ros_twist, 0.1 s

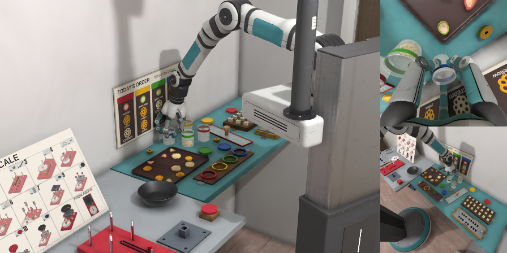R 739 142 56, 22 10 -97, 92 31 24, 51, tips 0 -22 148, 22 -7 148, 20 28 148, -26 35 147, -32 -10 147. Base. Camera -1065 1154 971, 78 -48 -40, -53 -85 -1

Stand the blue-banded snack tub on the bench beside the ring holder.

twist: {linear: {x: 0.000, y: 0.000, z: 0.000}, angular: {x: 0.00, y: 0.00, z: 0.00}}
gripper: {position: 0.036}
thumb: {thumb_x: 0.000, thumb_y: 0.017, thumb_z: -0.011}
index: {index_x: 0.000, index_y: 0.000, index_z: 0.000}
middle: {middle_x: -0.004, middle_y: -0.009, middle_z: -0.009}
ring: {ring_x: 0.000, ring_y: 0.000, ring_z: 0.000}
little: {little_x: 0.000, little_y: 0.000, little_z: 0.000}
cmd_vel: {linear: {x: 0.000, y: 0.000}, angular: {z: 0.00}}
